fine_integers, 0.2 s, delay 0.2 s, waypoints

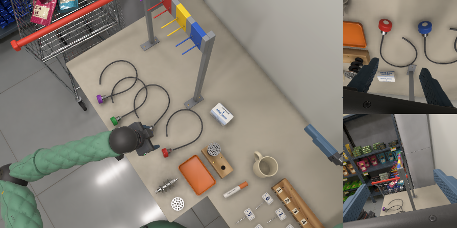R 570 -380 694, 78 62 -7, 62 -78 -5, 110. L 613 36 196, 24 -35 -91, 87 49 4, 70. Camera 384 -47 1312, 28 1 -96, 2 -100 0
57050,-37994,69376,-19040,-6123,-17412,11000,61297,3624,19591,13926,23548,-2601,7000

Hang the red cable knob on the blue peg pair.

57060,-37933,69389,-19035,-6135,-17423,11000,58346,1548,9591,15582,23897,-2475,7000
